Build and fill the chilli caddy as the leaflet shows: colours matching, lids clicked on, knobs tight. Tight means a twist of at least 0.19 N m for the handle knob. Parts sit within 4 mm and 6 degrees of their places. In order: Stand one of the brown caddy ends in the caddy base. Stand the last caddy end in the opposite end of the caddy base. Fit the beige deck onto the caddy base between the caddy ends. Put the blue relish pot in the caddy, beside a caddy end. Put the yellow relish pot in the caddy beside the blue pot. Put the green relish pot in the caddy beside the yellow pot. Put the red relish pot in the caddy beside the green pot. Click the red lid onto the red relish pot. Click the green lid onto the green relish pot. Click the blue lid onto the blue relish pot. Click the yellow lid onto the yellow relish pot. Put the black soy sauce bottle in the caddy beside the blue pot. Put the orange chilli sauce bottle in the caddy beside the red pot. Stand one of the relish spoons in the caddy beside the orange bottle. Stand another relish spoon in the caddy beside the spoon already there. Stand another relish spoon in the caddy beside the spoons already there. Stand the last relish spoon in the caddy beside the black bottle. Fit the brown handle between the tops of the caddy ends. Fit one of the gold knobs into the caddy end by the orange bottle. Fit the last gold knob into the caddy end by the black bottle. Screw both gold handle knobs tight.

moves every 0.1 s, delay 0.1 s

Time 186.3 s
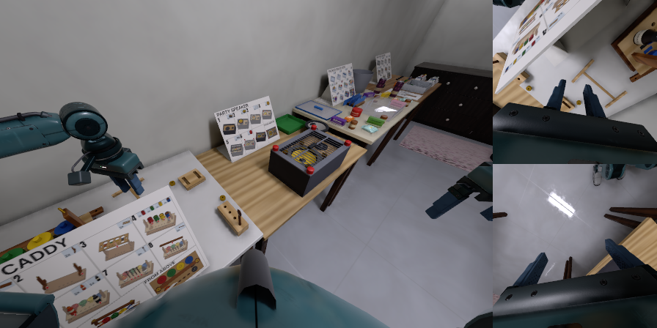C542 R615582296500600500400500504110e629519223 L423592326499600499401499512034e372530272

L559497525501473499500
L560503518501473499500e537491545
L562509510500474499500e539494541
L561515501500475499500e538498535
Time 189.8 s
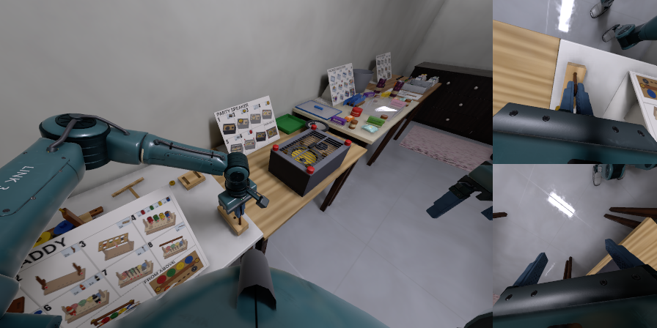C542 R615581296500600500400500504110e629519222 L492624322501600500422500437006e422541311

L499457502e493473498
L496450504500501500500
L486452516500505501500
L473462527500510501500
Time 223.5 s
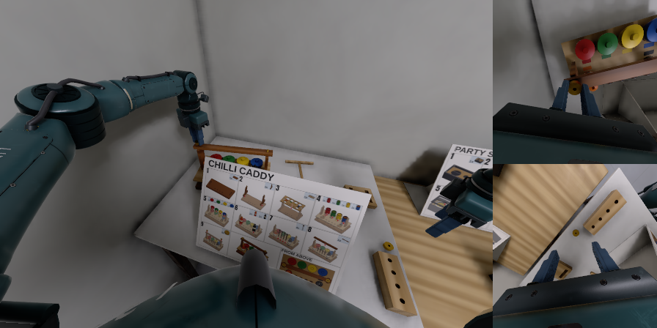C542 R614598298500600500428500430054e631527226 L452592381500600499579500439023e425529311

R498526503500460500500
R498527503500460500500
R498527503500460500500
R497526503500459500500
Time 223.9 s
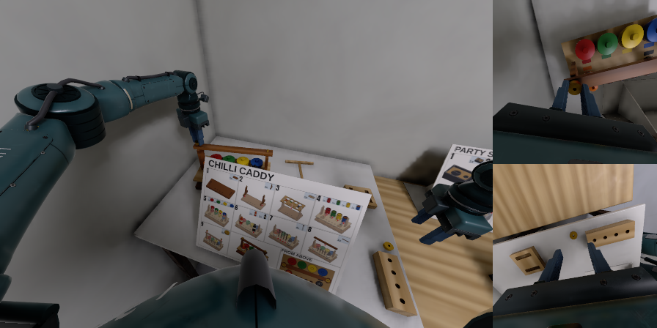C542 R613609299500600499479499402048e632534229 L452592381500600499579500439023e425529311

R497526503501460500500
R498527503501460500500
R498526503500460500500
R498524504500462500500
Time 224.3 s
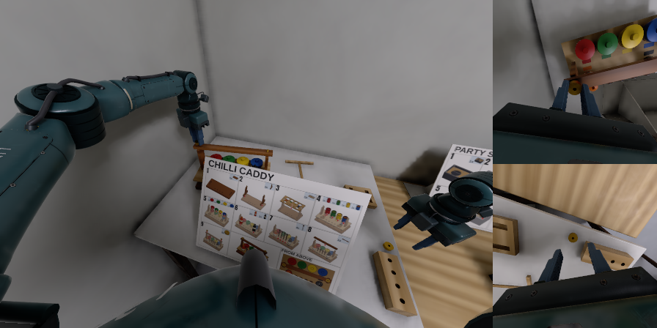C542 R612620300499600500537500407048e632541232 L452592381500600499579500439023e425529311

R498520503500469499500
R499514501500478499500
R499507500500489500500
R500502501
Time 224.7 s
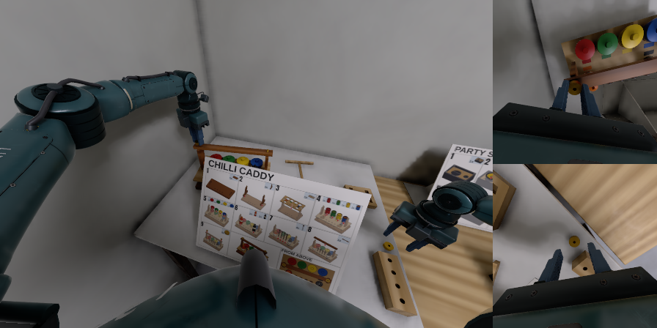C542 R612626301500600499566500425048e632546233 L452592381500600499579500439023e425529311

hold
R500500501500500500500
hold
R500500500
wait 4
Re501494502
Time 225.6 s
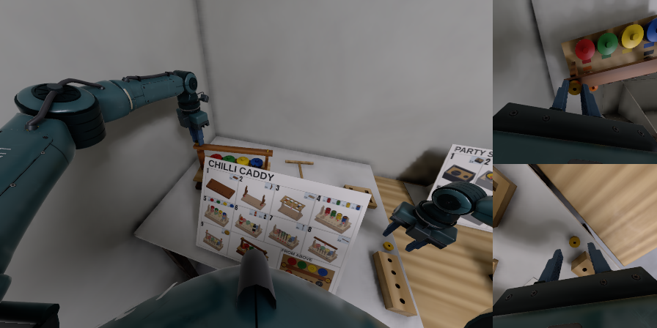C542 R612627301500600500566500425048e632546233 L452592381500600499579500439023e425529311

hold
hold
Re501497501
hold
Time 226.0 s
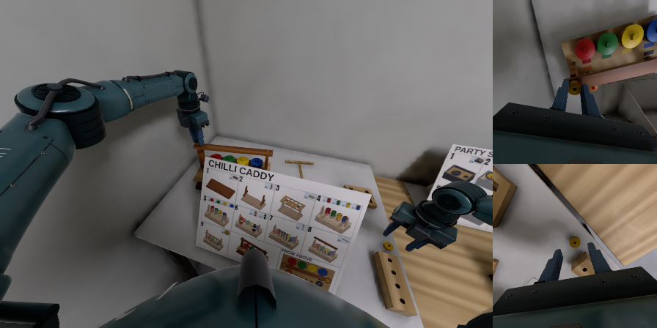C542 R612627301500600500566500425048e632545234 L452592381500600499579500439023e425529311

hold
Re501497502
hold
hold
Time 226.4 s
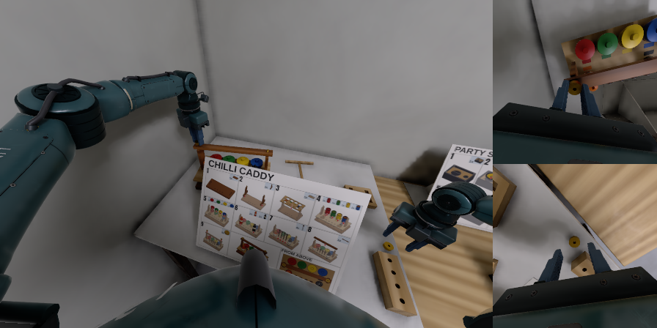C542 R612627301500600499566500425048e632544235 L452592381500600499579500439023e425529311

Re501498500
hold
Re501498500
Re501498500
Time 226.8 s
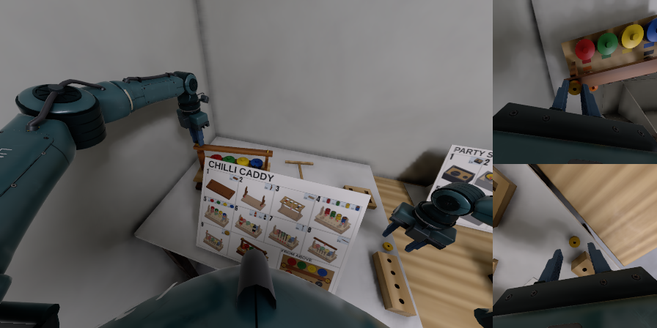C542 R612627301500600500566500425048e632543235 L452592381500600499579500439023e425529311

Re501498500
Re501498500
Re501498500
hold
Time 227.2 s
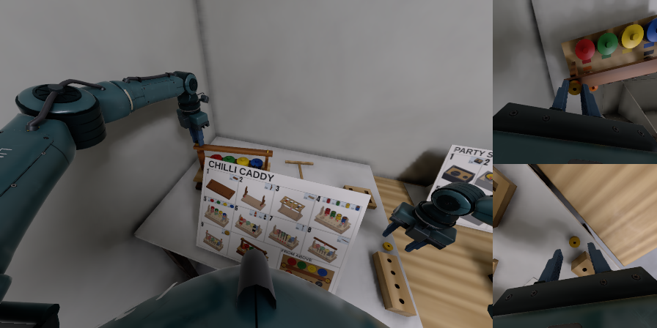C542 R612627301500600500566500425048e632542235 L452592381500600499579500439023e425529311

hold
R500512501
R500524501501499500500
R500528501
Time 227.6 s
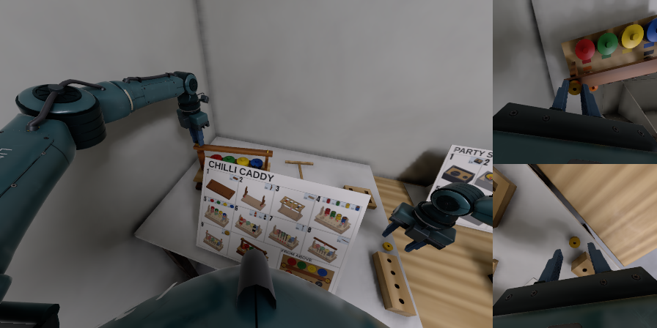C542 R612629301500600500566500425048e632543236 L452592381500600499579500439023e425529311

R500522500
R500513501
hold
hold
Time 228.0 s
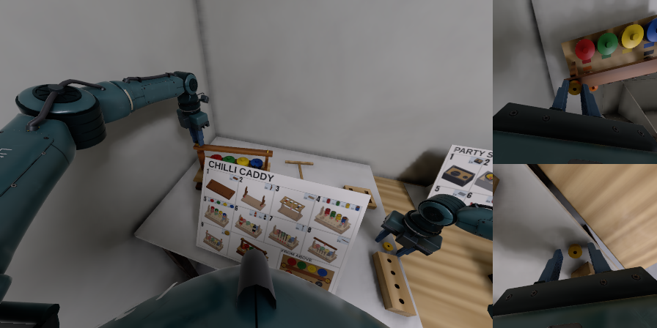C542 R612638301500600500567501426048e631546239 L452592381500600499579500439023e425529311

R500499500500500499460
R500500500500500499460
R500500500500500500460
R500500500500500500463
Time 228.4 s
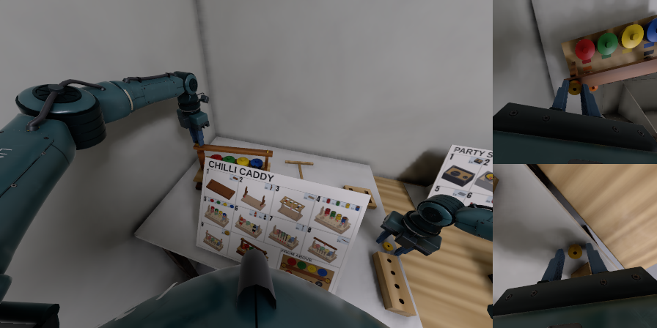C542 R612638301500600500567500425032e631546239 L452592381500600499579500439023e425529311

hold
hold
hold
hold
R497488502
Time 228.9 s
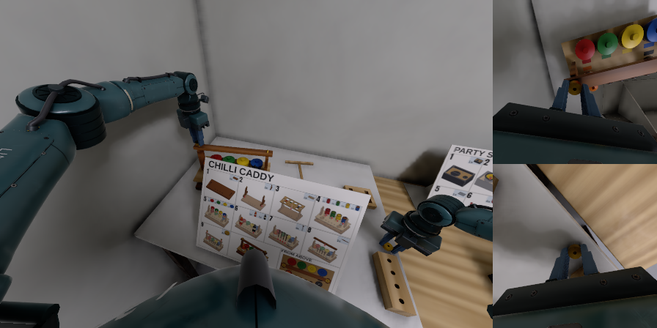C542 R612638301500600500567500425023e631546239 L452592381500600499579500439023e425529311

R493474506
R483462513500499500500
R472457520499496501500
R463458527499489501500
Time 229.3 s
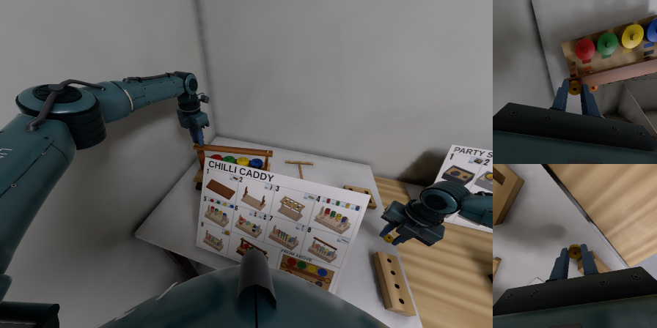C542 R605624306500600501568500427023e631545240 L452592381500600499579500439023e425529311

R458464531499483500500
R454469533500478500500
R452472534500475500500e485507546
R452474534500473500500
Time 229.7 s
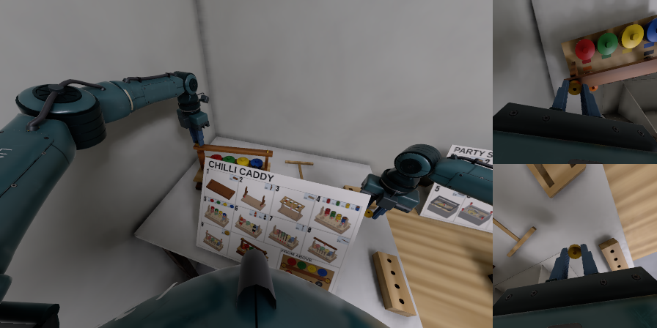C542 R589611318500600500585500447023e628548251 L452592381500600499579500439023e425529311

R452475535500472500500
R451476535500471501500
R451476535500471501500
R451477534500472500500
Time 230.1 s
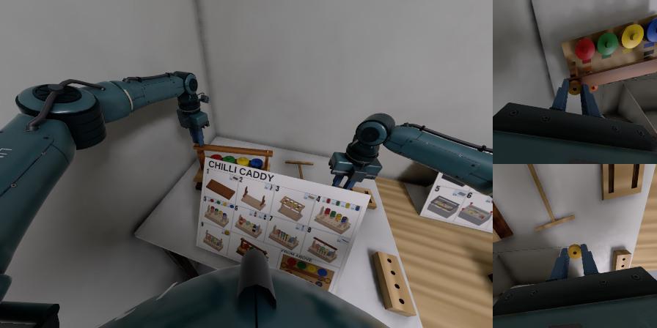C542 R566600334499600499600501491023e615550278 L452592381500600499579500439023e425529311

R451478534501473500500
R450479535501475500500e456490540
R450480536501479500500e452487537
R450482536500484500500e448487533
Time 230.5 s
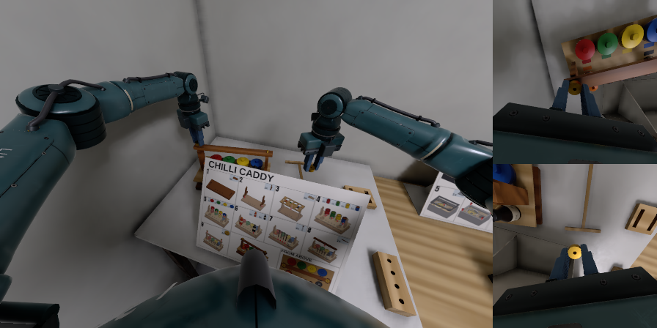C542 R545591349500600499596501527023e596546295 L452593381500600499579500439023e425530311

R451484536500490500500e445486528
R451485537
R453487537501499500500
R463491530
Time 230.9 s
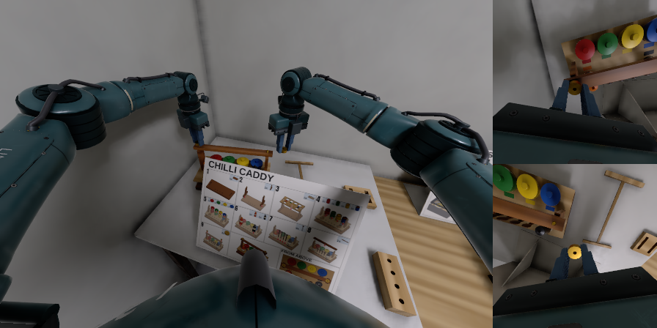C542 R527585362500600498593501536023e577541304 L452592381500600499579500439023e425529311

R475494522
R488497512
R496499505
hold
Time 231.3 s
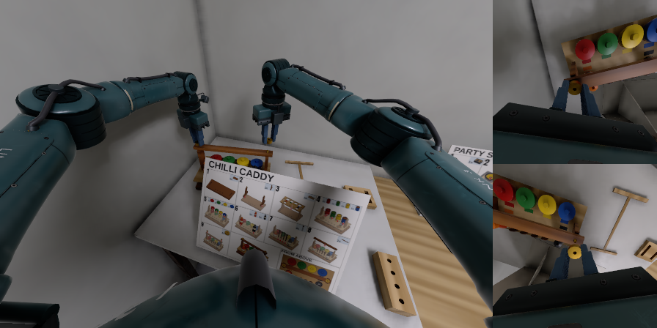C542 R517582370500600499593501536023e557537308 L452592381500600499579500439023e425529311

hold
hold
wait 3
R500510500
R500518500
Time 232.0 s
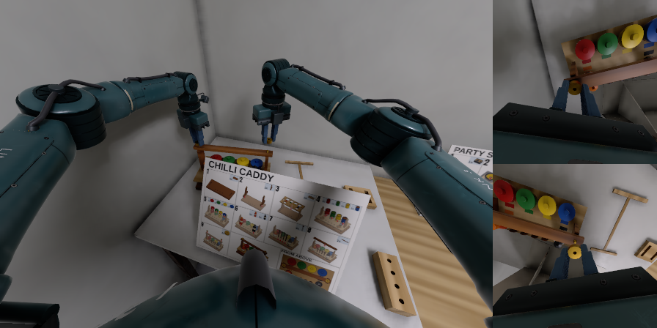C542 R517584370500600499593501536023e558538308 L452592381500600499579500439023e425529311

R501520500501500500500
R500516500
R500513500
R500511500
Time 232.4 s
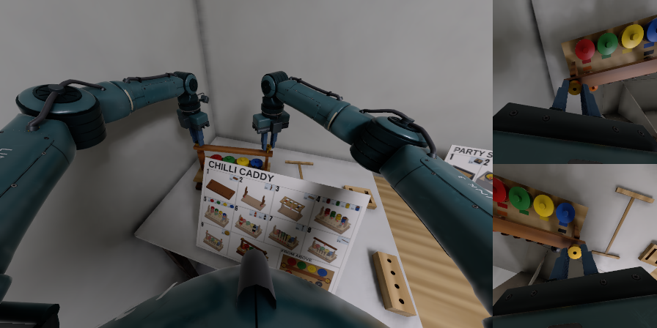C542 R517590370500600500593500536023e559541308 L452592381500600499579500439023e425529311

R500507500
hold
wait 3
R500503501499523501500 L500501500500524500500
R500503501499546501500e500501499 L500502500500547500500
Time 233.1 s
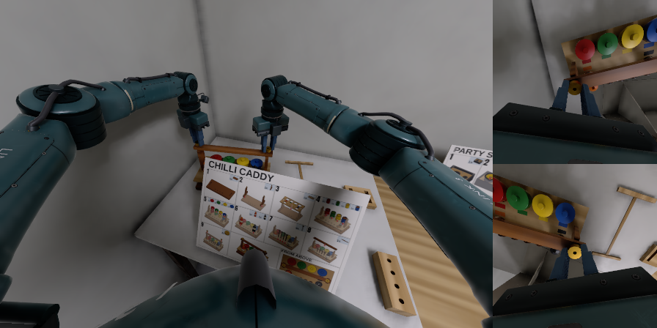C542 R517592370499600500594500533023e559543308 L452592381500600500577500436023e425530312

R500503500500556500500 L499502500499556500500
R500503500500557500500 L499502500499556501500
R500503500499557500500 L500502500500557501500
R500503500499558500500e499501500 L499502500500557500500e500499501
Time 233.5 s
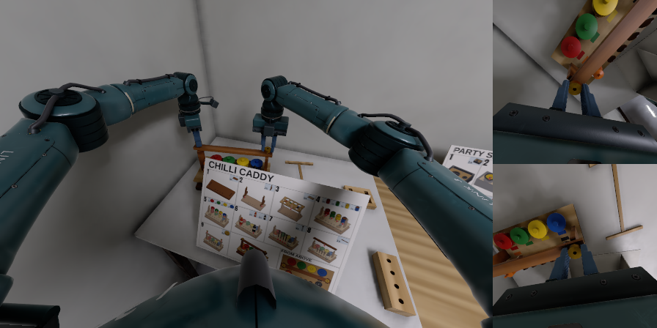C542 R517592370499600500590501456023e559544308 L452593381500600499507499400023e424532312

R500503500500558500500 L499502501500557500500
R500503500500558501500 L500502501500557500500
R500503501499557501500 L500502501500557501500
R499503501499557500500 L500502501500557500500
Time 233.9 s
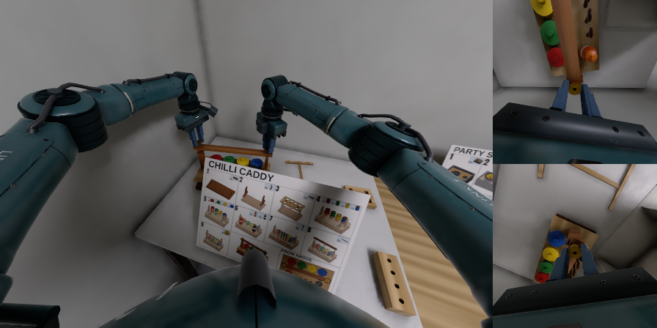C542 R518592370499600500528500404023e559544308 L452592381500600499431500428023e424532312

R499503500500558500500 L500502501500557500500e500500500
R500503500500558500500e502500500 L500502501500557500500
R500503501500558501500 L500502501500557500500
R500503501500558501500 L500502501500557500500
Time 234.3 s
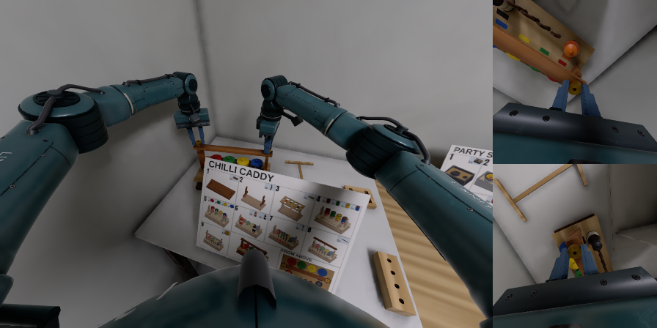C542 R517592370500600500448500415023e559544308 L452592381500600499400500502023e424532312

R500503501500558500500 L500502501500557500500
R500503501499557500500 L501502501500557500500
R499503501500557501500 L501502501500557500500e501499500
R500503500500558501500 L500502501500557500500
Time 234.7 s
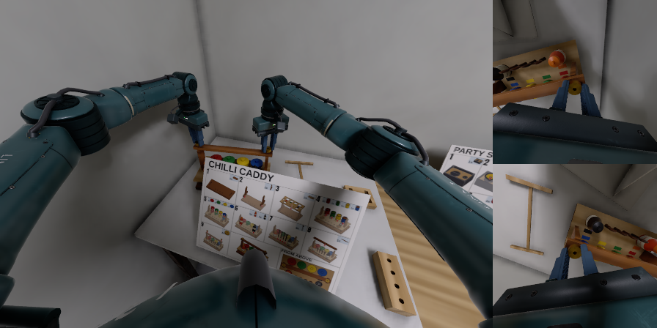C542 R518592370500600500402500481023e558546308 L452592381500600499434501575023e424533312

R500503500500558501500 L501502501500557500500
R500503501499558500500e498502499 L500502501500557500500
R499503501499557500500 L500502500500558500500
R499503501500557501500 L500502500500557500500
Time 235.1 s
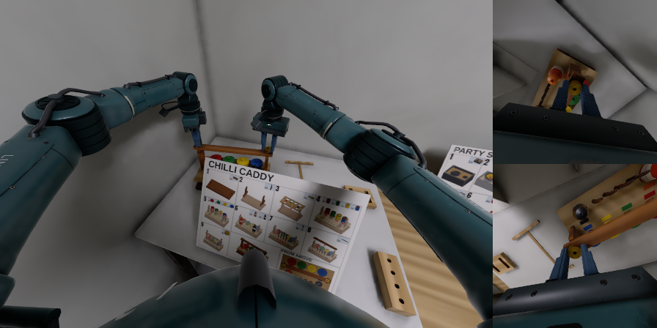C542 R518592370500600500414500551023e558547307 L452592381500600499501501600023e424533312

R500503500500558501500 L501502500500557500500e500500501
R500503500500558501500 L501502500500557500500
R500503500500558500500 L500502500500557500500
R499503500500558500500e499503500 L500502500500557500500
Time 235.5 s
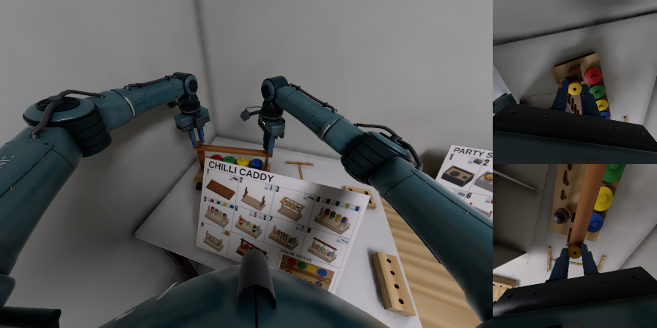C542 R517593370499600500490500599023e557549307 L452593381500600500581500559023e424535312

R499503500500558500500 L500502500499557500500
R500503500500554501514 L500502500500553500515e500498500
R500503500500534501513 L500502500500534500513
R500501500500513500500 L500501500500513500500
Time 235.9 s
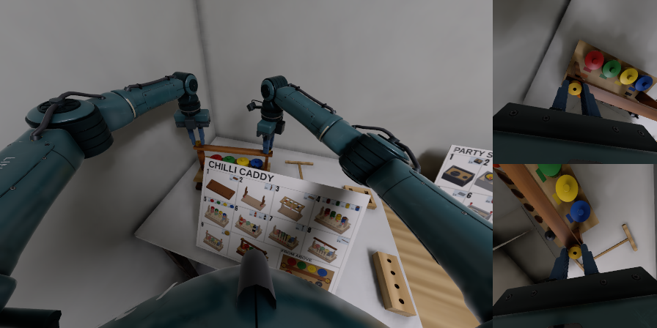C542 R517592370499600500557500582028e556550307 L452592381500600499600500492025e424534312

hold
R500500500 L500500500500500500500
R500501501500500500500 L500500500
hold
